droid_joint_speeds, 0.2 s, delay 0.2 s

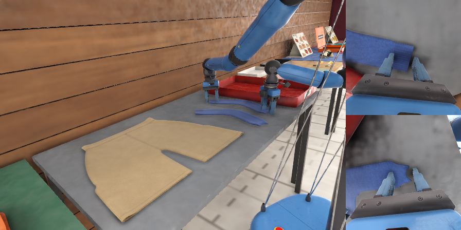R joints -45 -4 110 -3 -104 -38, 328 16 15, 7 -1 -100, -99 14 -7, 50. L joints -7 44 38 3 -85 -33, 656 136 14, -4 -5 -100, 64 77 -6, 50. Torso joints 686. Base. Camera -485 921 458, 85 -38 -36, -43 -90 -8

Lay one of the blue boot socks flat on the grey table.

[0.04, 0.02, -0.01, 0.00, -0.01, -0.04, 0.89, -0.03, -0.05, 0.09, -0.01, -0.04, 0.03, 0.97, 0.000, 0.000, 0.000, 0.00]
